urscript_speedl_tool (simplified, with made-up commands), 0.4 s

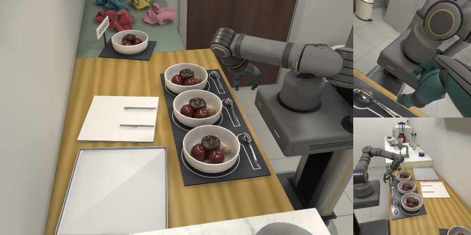R 224 584 853, -6 98 17, 99 4 10, 25, tips 12 13 104, 12 66 105, 5 37 62. Base. Camera 697, 0 64 77, 100 0 0

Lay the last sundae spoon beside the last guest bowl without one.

halt
